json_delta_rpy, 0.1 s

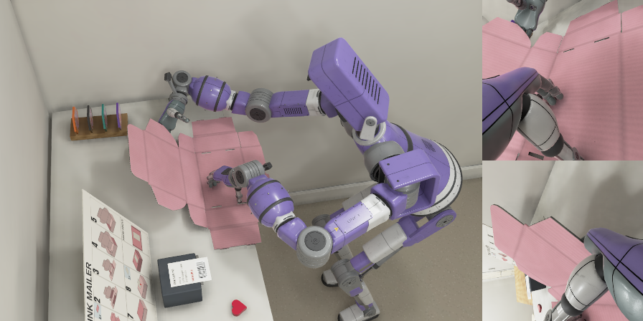R 656 -282 121, -10 98 17, 77 18 -62, 96, tips 15 -12 123, 21 106 124, 4 106 125, -13 107 122. L 528 -82 16, 2 -2 -100, -48 88 -2, 89, tips 15 6 124, 21 -99 125, 4 -98 125, -12 -100 122. Base. Camera 824 1065 1559, -18 -62 -76, -96 27 1

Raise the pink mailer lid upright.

{"right": {"position": {"x": -7.2, "y": -0.9, "z": 3.2}, "rotation": {"roll": -1.7, "pitch": -3.3, "yaw": 2.0}}, "left": {"grip": 0.97}}
